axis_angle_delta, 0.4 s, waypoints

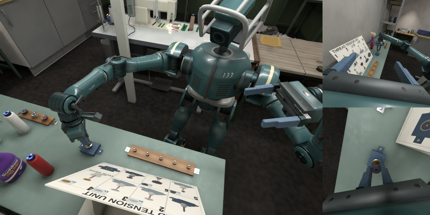R 600 -356 927, 0 1 -100, 70 71 1, 25. L 398 159 1200, 45 -87 -20, -89 -44 -7, 110. Base. Camera 776 65 1509, -60 -30 -74, -46 89 2

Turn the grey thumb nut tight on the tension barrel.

right position: 0.0 -0.1 0.0; rotation: -0.01 0.01 -1.00 51.7; gripper: 2.2
base: 0.0 0.0 0.0
